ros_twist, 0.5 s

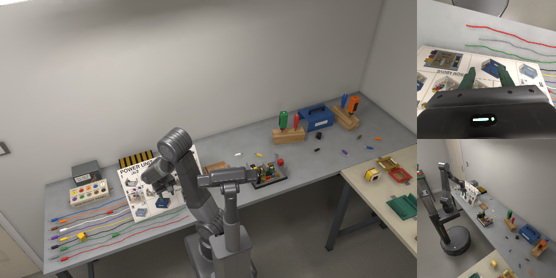R 385 144 120, 0 -1 -100, -29 96 -1, 52. Base. Camera -722 204 1470, 71 -20 -67, -34 -94 -8

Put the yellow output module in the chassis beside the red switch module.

twist: {linear: {x: -0.001, y: 0.281, z: -0.011}, angular: {x: 0.00, y: 0.00, z: 0.12}}
gripper: {position: 0.052}
cmd_vel: {linear: {x: 0.000, y: 0.000}, angular: {z: 0.000}}
